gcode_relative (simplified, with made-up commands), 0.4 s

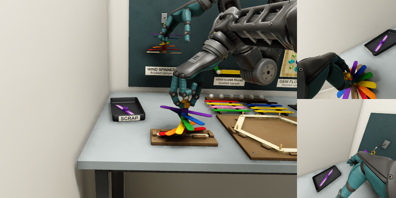R 466 -158 268, 29 26 -92, 67 -74 0, 96, tips 15 -12 123, 21 106 124, 4 106 125, -13 107 122. L 452 74 112, -1 0 -100, -97 -25 1, 20, tips 16 -28 124, 24 -64 126, 6 -63 125, -10 -40 66. Camera 570 639 300, -3 -95 -31, -100 2 3

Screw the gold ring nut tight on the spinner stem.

T2 G91 G1 X0.8 Y0.8 Z-0.9 A-0.1 B-0.2 C-41.9 S2.0
T2 M100 (thumb) 0.7 -16.6 -6.0
T2 M100 (index) -1.1 8.3 -3.0
T2 M100 (middle) 0.0 7.3 -2.7
T2 M100 (ring) 0.0 0.0 -4.7
